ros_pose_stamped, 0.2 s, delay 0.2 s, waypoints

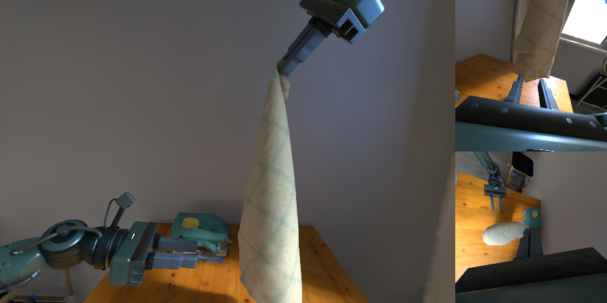R 468 -103 1354, 43 56 -70, 77 17 61, 2. L 442 70 1010, 15 -97 -21, -99 -15 1, 30. Base. Head 0 10. Camera 122 0 1264, 98 0 -18, 0 -100 0
right_pose: {position: {x: 0.4676, y: -0.1029, z: 1.3540}, orientation: {x: 0.515, y: 0.766, z: 0.384, w: 0.024}}
right_gripper: {position: 0.0018}
left_pose: {position: {x: 0.4419, y: 0.0700, z: 1.0099}, orientation: {x: 0.590, y: -0.505, z: 0.476, w: 0.412}}
left_gripper: {position: 0.0300}
base: {forward: 0.0000, left: 0.0000, turn_left: 0.000}
head: {pan: -0.002, tilt: 0.176}

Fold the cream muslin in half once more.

right_pose: {position: {x: 0.4622, y: -0.1018, z: 1.3518}, orientation: {x: 0.400, y: 0.826, z: 0.396, w: 0.016}}
right_gripper: {position: 0.0029}
left_pose: {position: {x: 0.4420, y: 0.0689, z: 1.0109}, orientation: {x: 0.591, y: -0.507, z: 0.475, w: 0.410}}
base: {forward: 0.0001, left: -0.0001, turn_left: 0.000}
